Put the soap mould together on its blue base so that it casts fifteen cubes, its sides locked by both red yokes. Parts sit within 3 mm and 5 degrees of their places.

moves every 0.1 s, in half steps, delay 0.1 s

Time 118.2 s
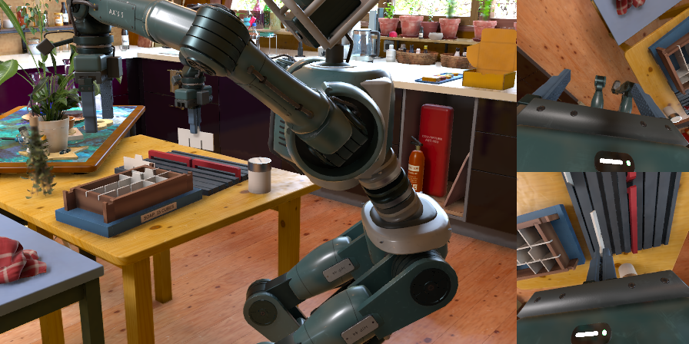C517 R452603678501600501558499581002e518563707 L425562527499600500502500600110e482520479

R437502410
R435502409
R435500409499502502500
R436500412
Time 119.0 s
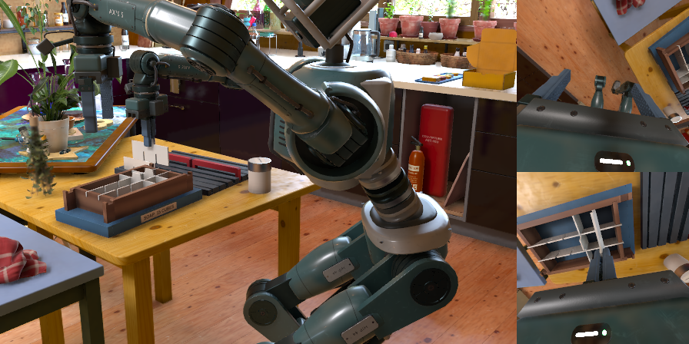C517 R425603640501600501559499581002e481561688 L425562527499600500502500600110e482520479

R445508424
R459516444
R474522464
R487520483
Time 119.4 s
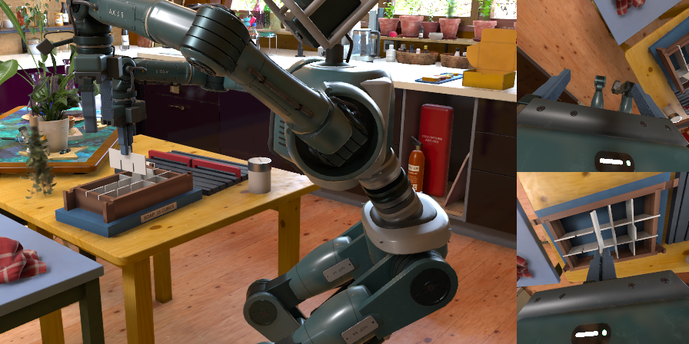C517 R414605624501600501559499581002e469560674 L425562527499600500502500600110e482520479

R496512495
R500506500
R500506500
hold
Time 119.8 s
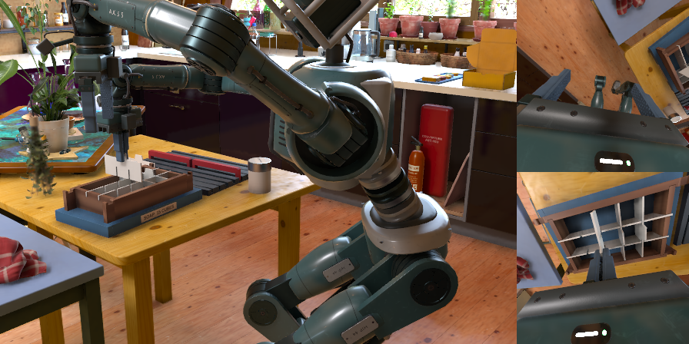C517 R412608622500600501559499581002e468562672 L425562527499600500502500600110e482520479

hold
hold
R500508500
R500516500
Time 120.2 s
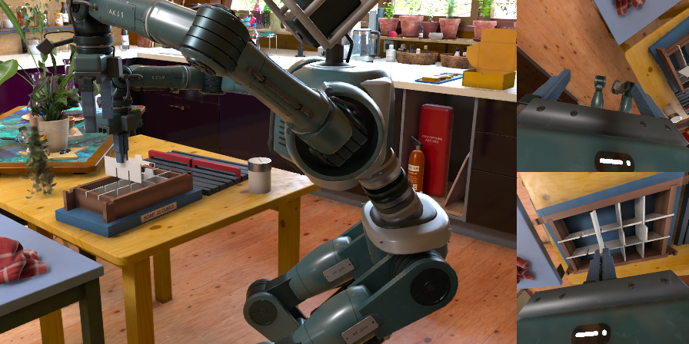C517 R412608622500600501559499581002e468562672 L425562527499600500502500600110e482520479

R500520500e500498500
R500516500e502500501 Le499504502
R500516500
R500518500
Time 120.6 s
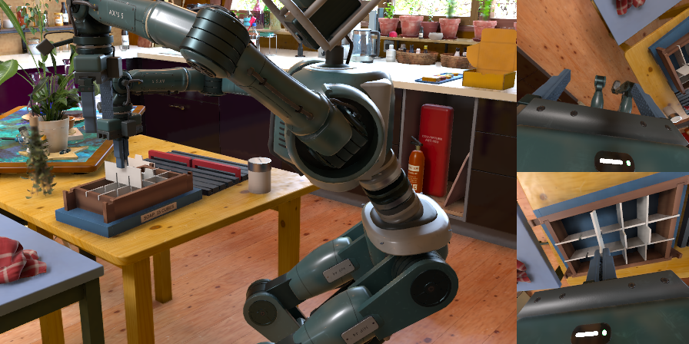C517 R412612622500600501559499581002e468562672 L425562527499600500502500600110e482521479

R499522502
R500522500
R500520500
R500516500
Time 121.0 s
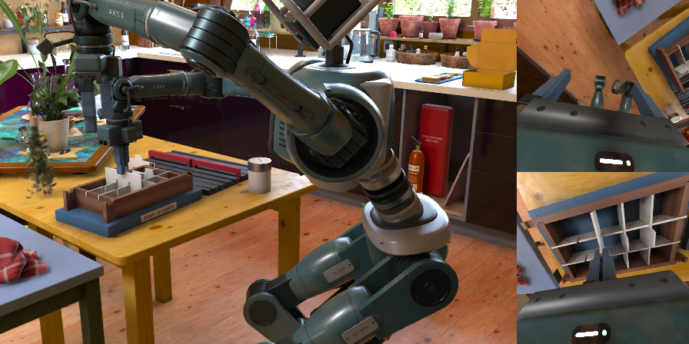C517 R412616622500600501559499581002e468565672 L425562527499600500502500600110e482521479

R500512500
R500510500
hold
hold
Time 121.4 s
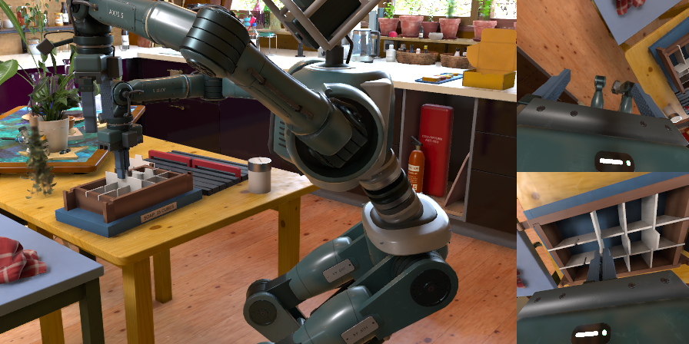C517 R412619622500600501559499581002e468566672 L425562527499600500502500600110e482521479

hold
R500508500
R500518500
R500524500
R500520500
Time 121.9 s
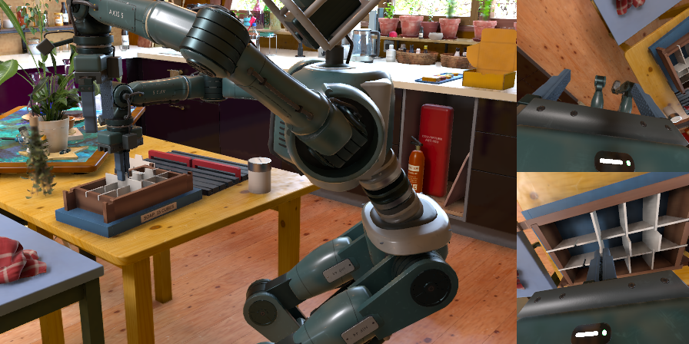C517 R412621622500600501559499581002e468567672 L425562527499600500502500600110e482521479

R500516500
R500510500
hold
R500504500
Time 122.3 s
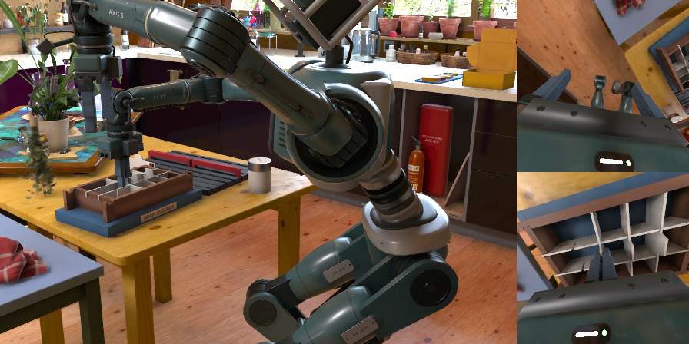C517 R412624622500600501559500581002e468568672 L425562527499600500502500600110e482521479

hold
hold
R500502500
R500500500500500500516
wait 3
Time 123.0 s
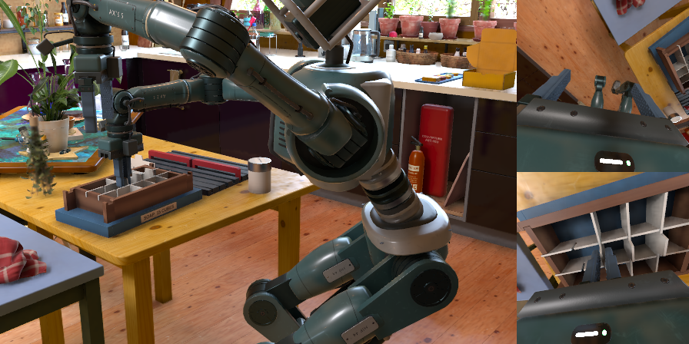C517 R412624622500600501559499581016e468568672 L425562527499600500502500600110e482521479

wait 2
R500496500
R500490500
R500474500
R500460504
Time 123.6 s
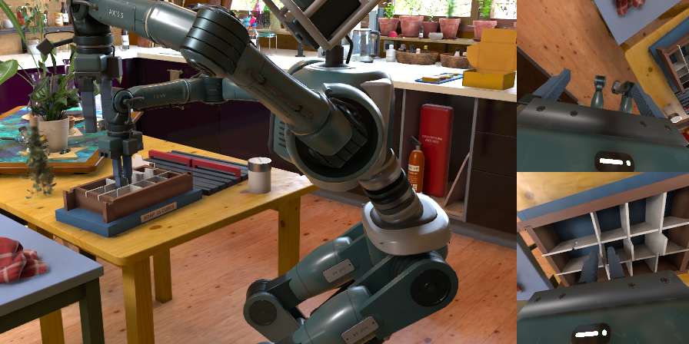C517 R412623622500600501559499581018e468568672 L425562527499600500502500600110e482521479

R499454530
R496458558
R495472585
R495488601
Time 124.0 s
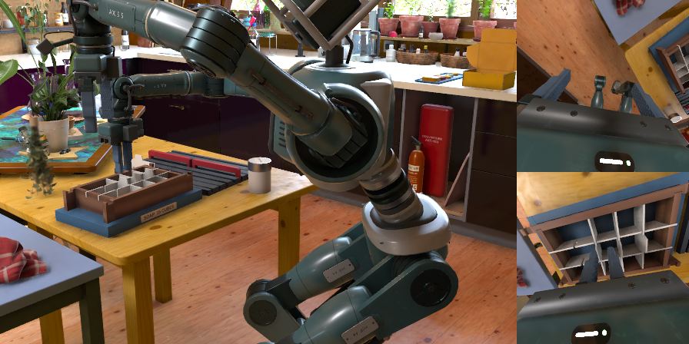C517 R412615628500600501559500581018e470564675 L425562527499600500502500600110e482521479

R494498610
R494500610
R494500610
R494500610
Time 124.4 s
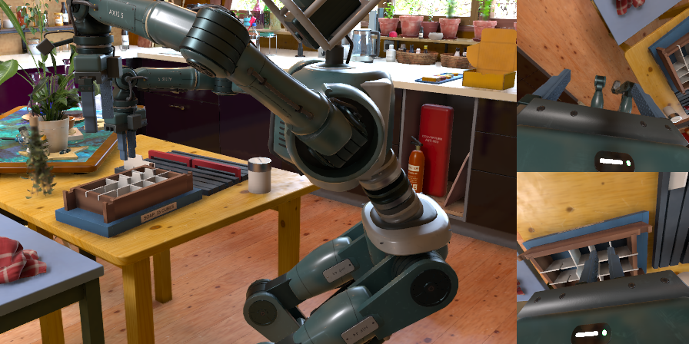C517 R411613650500600500559500581018e477564684 L425562527499600500502500600110e482521479

R494500610
R494500610
R494500610e514490512
R495502608502498501500
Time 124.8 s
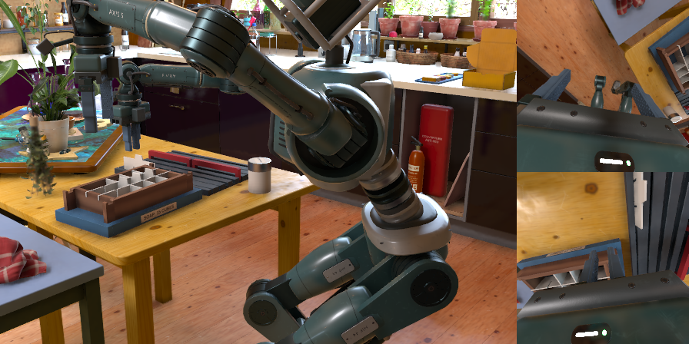C517 R409613673501600500559499581018e482564689 L425562527499600500502500600110e482521479

R494508603
R495518592
R495528564
R498532536
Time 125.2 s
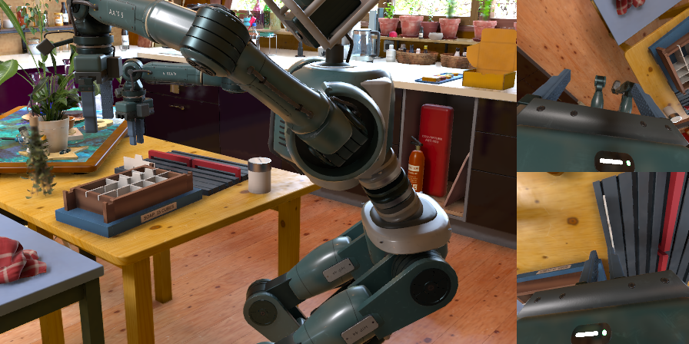C517 R408615694501600501558499581018e483564690 L425562527499600500502500600110e482520479

R497528512
R498516503
hold
hold
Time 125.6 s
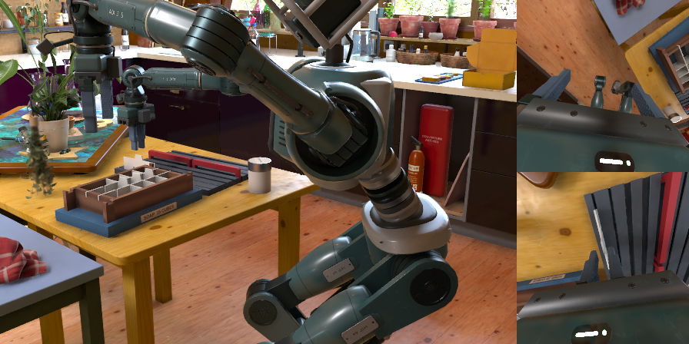C517 R408620699500600501558499581018e482566689 L425562527499600500502500600110e482520479

R500500500
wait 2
R500504500
R500512500
R500524500
R500534500
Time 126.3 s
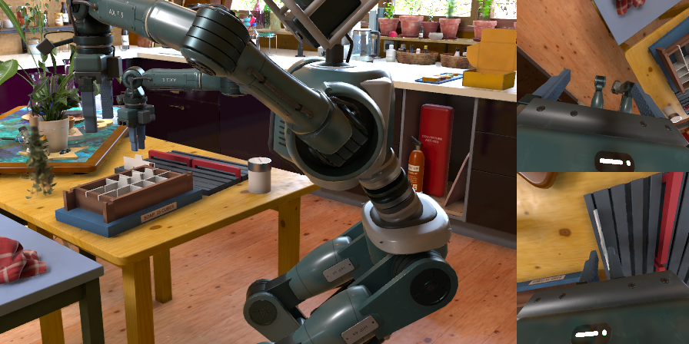C517 R408621699500600501558499581018e483566689 L425562527499600500502500600110e482520479

R500536500
R500532500
R500524500
R500516500
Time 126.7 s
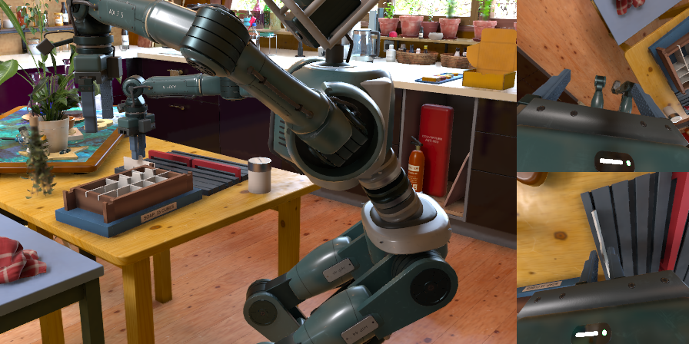C517 R408628699500600501558499581018e482569689 L425562527499600500502500600110e482520479

hold
hold
hold
R500500500500500500482
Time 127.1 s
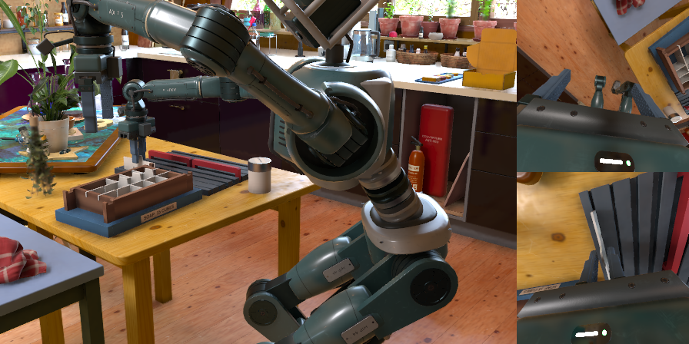C517 R408630699500600501558499581018e482570689 L425562527499600500502500600110e482520479

hold
hold
hold
hold
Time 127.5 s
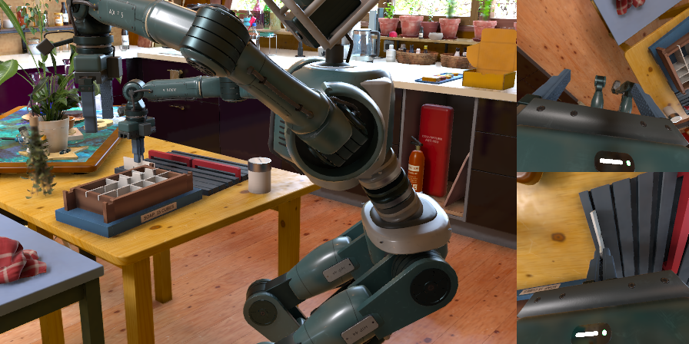C517 R408630699500600501558499581002e482570689 L425562527499600500502500600110e482520479

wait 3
R500496500
R500490500
R500476500
R501460498
R501436491
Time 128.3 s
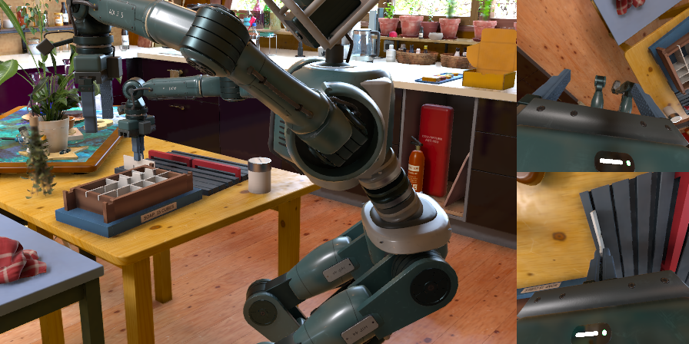C517 R408628699500600501558499581002e482569689 L425562527499600500502500600110e482520479

R499418478
R499414453
R498422427
R499440407
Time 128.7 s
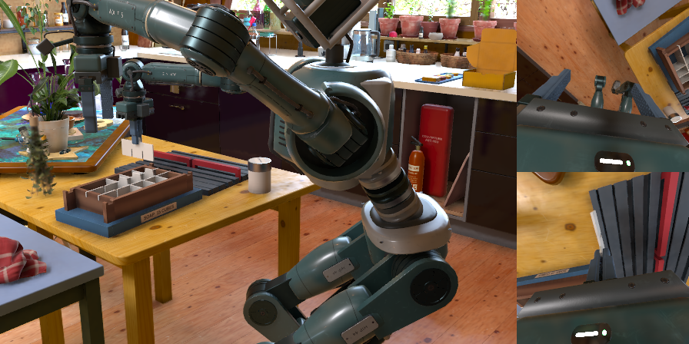C517 R408613694500600501558499581002e483563690 L425562527499600500502500600110e482520479

R497458394
R496478387
R495490384
R496496382
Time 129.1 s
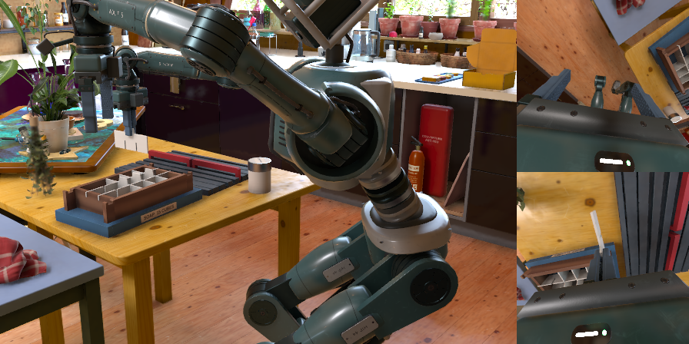C517 R407603673500600502559499581002e480560687 L425562527499600500502500600110e482520479

R495498384
R495500384e467492460
R496502382
R498500383
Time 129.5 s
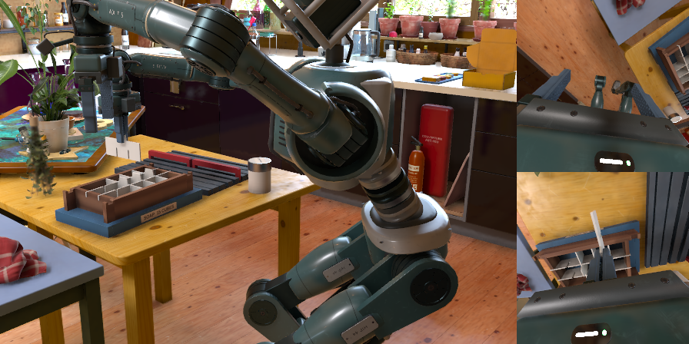C517 R406603649500600501559499581002e474559680 L425562527499600500502500600110e482520479

R497500385500502500500
R497502390
R497508397
R498516423
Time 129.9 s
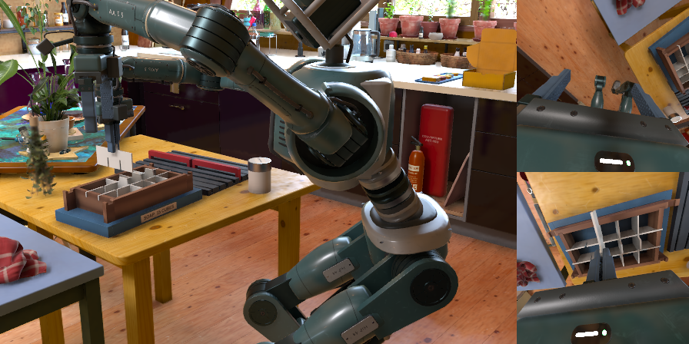C517 R406603625500600502559499581002e466558668 L425562527499600500502500600110e482520479

R499524451
R498522476
R499514490
R500506500
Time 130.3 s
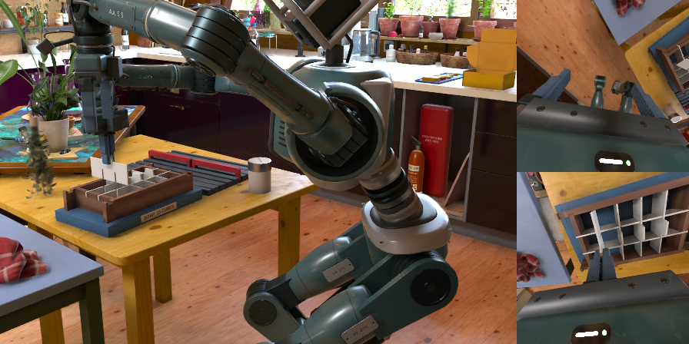C517 R406607613500600501559499581002e463560661 L425562527499600500502500600110e482520479

R501504503
hold
R500502500
hold
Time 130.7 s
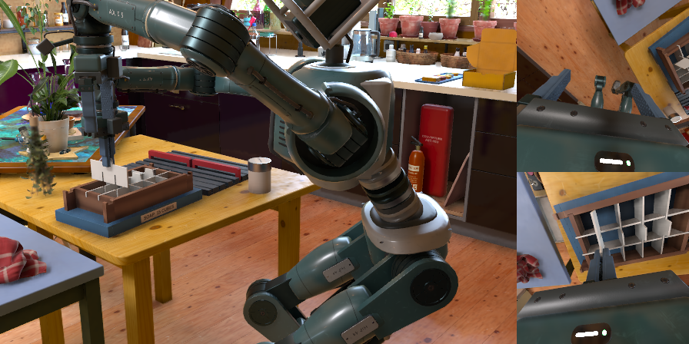C517 R406608613500600501559499581002e463561661 L425562527499600500502500600110e482520479

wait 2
R498506499
R498514499
R500518500
R500516500
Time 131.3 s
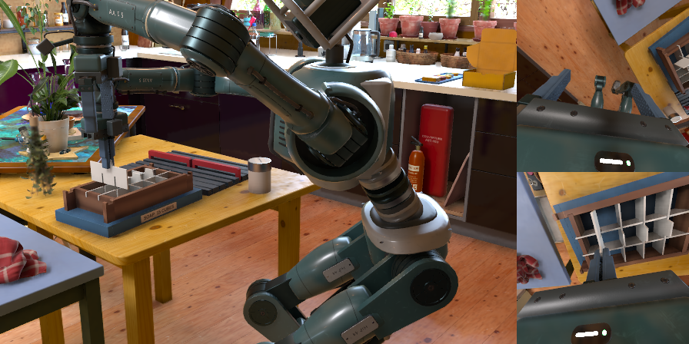C517 R405610613500600501559499581002e463561661 L425562527499600500502500600110e482520479

R500518500
R500520500
R500522500
R500522500
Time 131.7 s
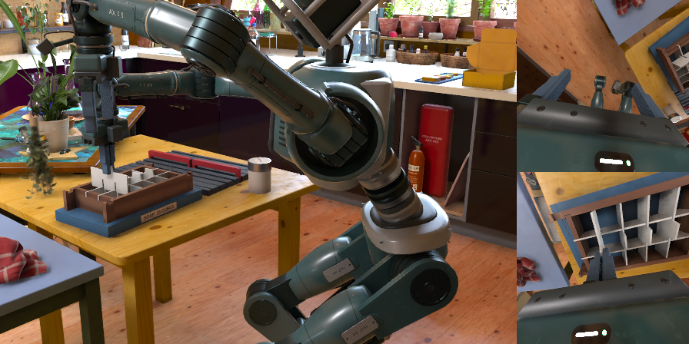C517 R406614613500600501559499581002e463563661 L425562527499600500502500600110e482520479

R500520500
R500516500
R500512500
R500510500
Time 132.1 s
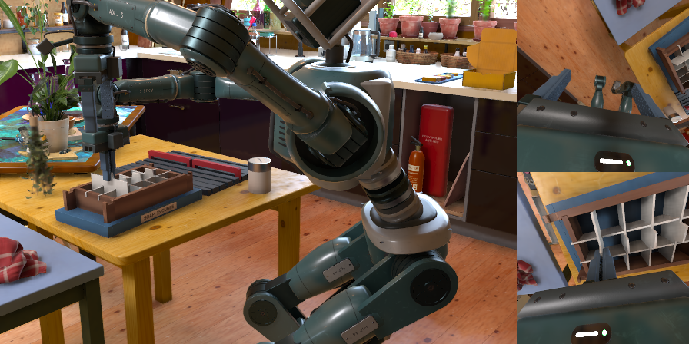C517 R406618613500600501559499581002e463565662 L425562527499600500502500600110e482520479

hold
hold
hold
R500508500
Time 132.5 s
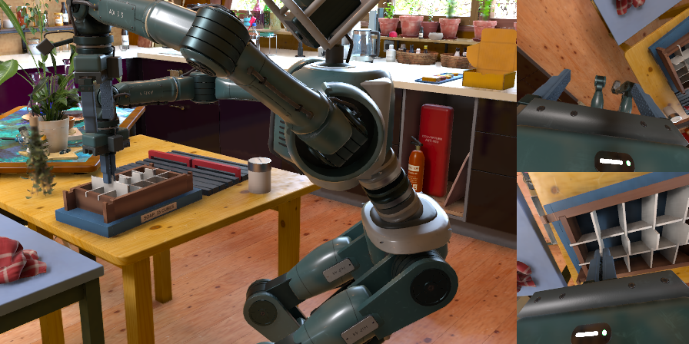C517 R406619613500600501559499581002e463566662 L425562527499600500502500600110e482520479

R500518500
R500522500
R500520500
R500516500
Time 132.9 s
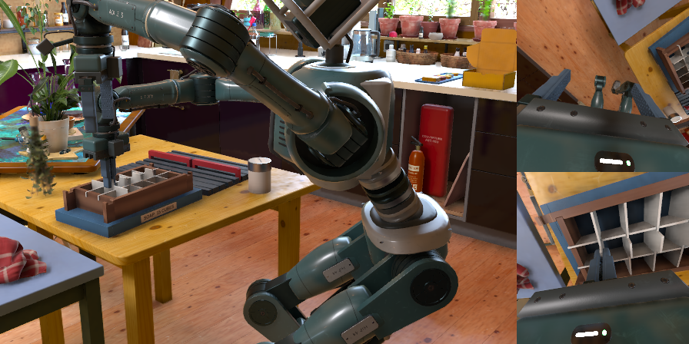C517 R406623613500600501559499581002e463568662 L425562527499600500502500600110e482520479

R500512500
hold
hold
R500502500500500500516
hold
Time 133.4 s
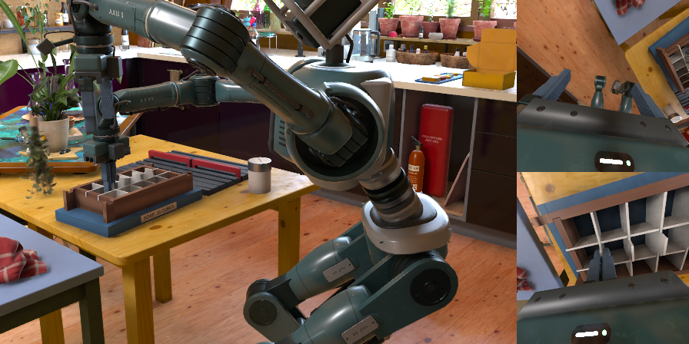C517 R406624613500600501559499581002e463568662 L425562527499600500502500600110e482520479

hold
hold
hold
hold
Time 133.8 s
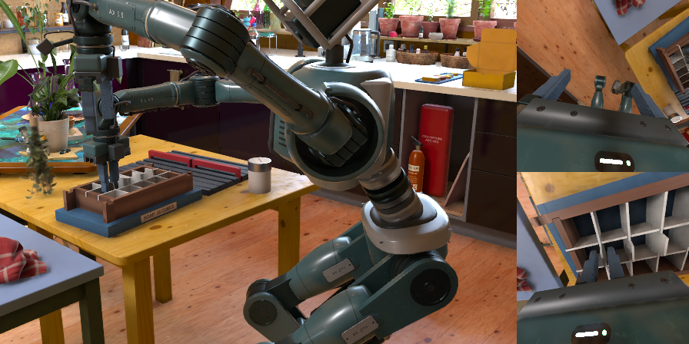C517 R406624613500600501559499581018e463568662 L425562527499600500502500600110e482520479

hold
hold
R500496500
R499490502
R501474503
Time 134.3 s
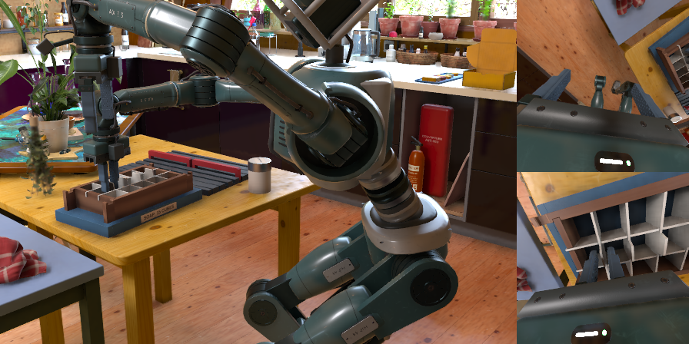C517 R406624613500600501559499581018e463568662 L425562527499600500502500600110e482520479

R507460508500500500510
R522452529
R540458555
R554472578
